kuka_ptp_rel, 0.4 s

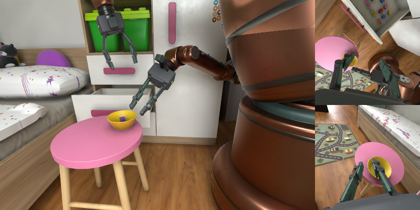R joints 48 -12 -66 93 30 -59 135, 364 434 479, -13 81 -58, 80 43 42, 32. L joints 49 100 -26 125 110 -84 30, 540 388 616, -18 -17 -97, -21 -96 21, 90. Torso joints 56. Camera -85 708 680, 73 -58 -35, -63 -78 -2

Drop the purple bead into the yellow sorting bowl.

R: PTP_REL {A1 1.01, A2 -0.66, A3 1.42, A4 6.40, A5 -0.55, A6 -6.86, A7 2.87}
R: GRIP(84.5)
L: PTP_REL {A1 0.02, A2 0.06, A3 0.04, A4 0.01, A5 0.06, A6 0.00, A7 -0.01}
